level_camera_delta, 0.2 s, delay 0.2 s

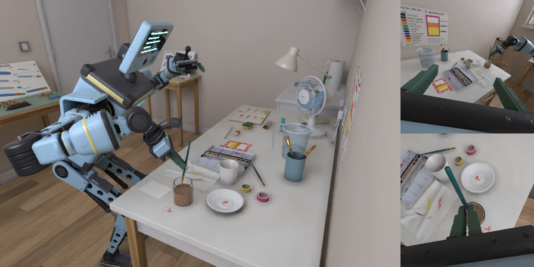R -64 423 738, 58 80 12, 20 0 -98, 6. L -42 231 1392, 34 19 -92, -94 6 -34, 110. Base. Camera 573, 0 39 92, 100 1 0

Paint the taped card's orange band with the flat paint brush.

R532456584500510496494 L500500500 B500500500
